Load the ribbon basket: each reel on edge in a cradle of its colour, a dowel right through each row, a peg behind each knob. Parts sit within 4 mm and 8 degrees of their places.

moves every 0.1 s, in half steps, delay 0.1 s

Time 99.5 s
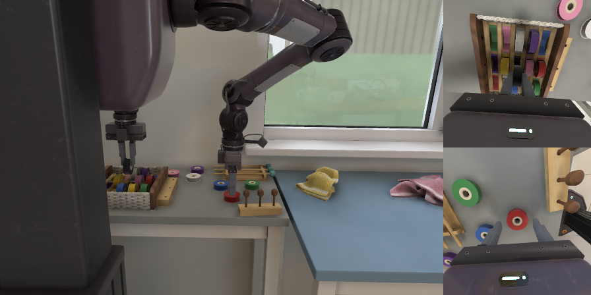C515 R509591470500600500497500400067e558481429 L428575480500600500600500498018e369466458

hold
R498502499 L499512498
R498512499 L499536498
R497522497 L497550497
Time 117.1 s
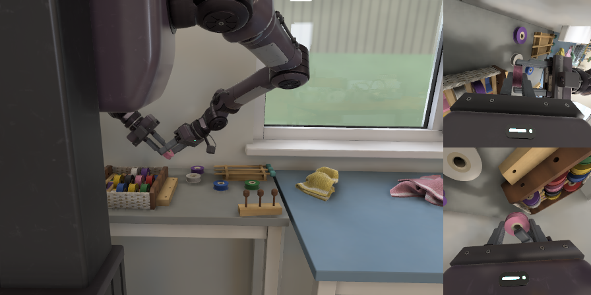C515 R452574510420559511462465414050e540498440 L453573509571571498571429498018e363487454

hold
hold
R511488497501498498500 L495498495501500502500
R530474496502496494500 L484498491501500511500
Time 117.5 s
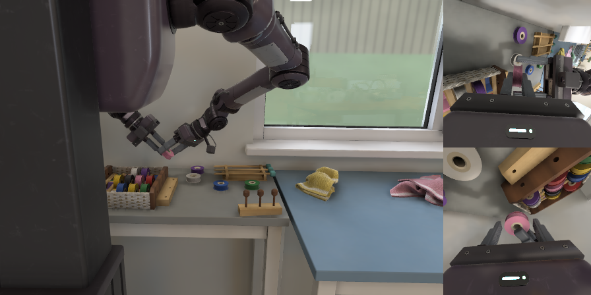C515 R453574509420559511462465414067e540498440 L453573509570571498571430498018e363487454

R546472492502494486500 L472498488499500518500
R554486484505488476500 L467498485500500523500
R556504476504482470500 L463500483501500525500
R556514476505482468500 L461500483501500525500
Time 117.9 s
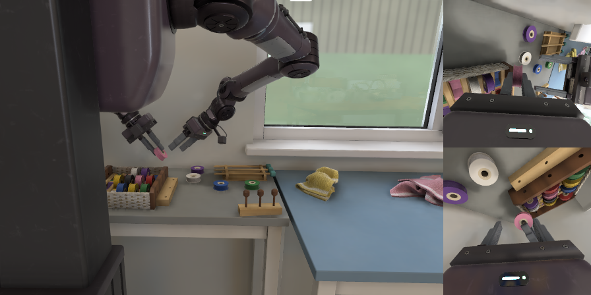C515 R463570507428569507464472411067e545491439 L447573507559580499580441498018e361483455

R555518476505482468500e496466515 L461498483499500527500
R555522474505482468500e496466513 L461498485499500527500
R555524474505482468500 L461498483501500525500
R555524474505484468500 L461498483501500525500
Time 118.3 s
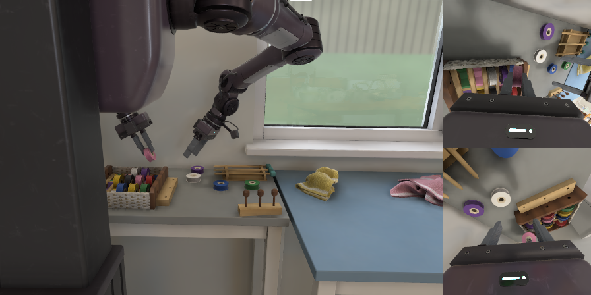C515 R476575502446584501472483406067e546484441 L438573504542591499591458498018e361476456

R553524473505482468500 L461498485501500525500e518472509
R555526474505482468500 L461498483499500525500
R554524478505482468500 L463498483499500525500
R553528475505482468500 L461500483501500527500
